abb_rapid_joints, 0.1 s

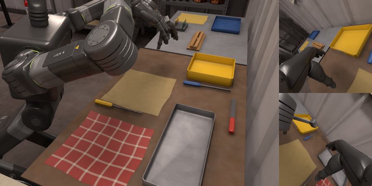R joints 124 24 -74 108 -96 104 -98, 436 -33 290, 0 0 -100, 100 0 0, 96, tips 15 -12 123, 21 106 124, 4 106 125, -13 107 122, -28 104 102. L joints 114 39 -93 108 60 -104 98, 547 211 171, 10 11 -99, -80 -59 -14, 96, tips 15 12 123, 21 -106 124, 4 -106 125, -13 -107 122, -28 -104 102. Torso joints 202. Base. Camera 373 -801 607, 3 81 -59, 100 -4 0
T_ROB_R: MoveAbsJ [123.6,23.8,-74.1,108.0,-96.4,103.9,-97.9], vmax, fine, tool0;
T_ROB_R: g_MoveTo 96.0;
T_ROB_R: Set_thumb [14.9,-12.0,123.1];
T_ROB_R: Set_index [21.1,105.6,124.2];
T_ROB_R: Set_middle [3.9,106.3,125.3];
T_ROB_R: Set_ring [-12.5,106.7,121.6];
T_ROB_R: Set_little [-28.1,104.4,102.2];
T_ROB_L: MoveAbsJ [113.8,38.9,-92.7,107.6,59.6,-104.4,97.6], vmax, fine, tool0;
T_ROB_L: g_MoveTo 96.0;
T_ROB_L: Set_thumb [15.0,12.0,123.1];
T_ROB_L: Set_index [21.1,-105.7,124.2];
T_ROB_L: Set_middle [4.0,-106.2,125.3];
T_ROB_L: Set_ring [-12.6,-106.9,121.5];
T_ROB_L: Set_little [-28.1,-104.4,102.2];
Set_torso [201.8];
Set_base [0.0,0.0,0.0];

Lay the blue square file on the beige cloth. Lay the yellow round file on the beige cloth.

T_ROB_R: MoveAbsJ [124.2,23.7,-74.8,108.5,-96.0,104.1,-96.2], vmax, fine, tool0;
T_ROB_R: Set_thumb [14.9,-11.0,123.6];
T_ROB_R: Set_index [21.1,104.6,124.8];
T_ROB_R: Set_middle [3.9,104.8,125.3];
T_ROB_R: Set_ring [-12.6,105.2,121.6];
T_ROB_R: Set_little [-28.1,103.3,102.7];
T_ROB_L: MoveAbsJ [113.6,37.7,-92.9,106.4,59.3,-104.9,98.3], vmax, fine, tool0;
T_ROB_L: Set_thumb [15.0,11.0,123.6];
T_ROB_L: Set_index [21.1,-104.7,124.7];
T_ROB_L: Set_middle [4.0,-104.7,125.3];
T_ROB_L: Set_ring [-12.6,-105.4,121.5];
T_ROB_L: Set_little [-28.1,-103.4,102.7];
Set_base [0.2,0.0,0.0];
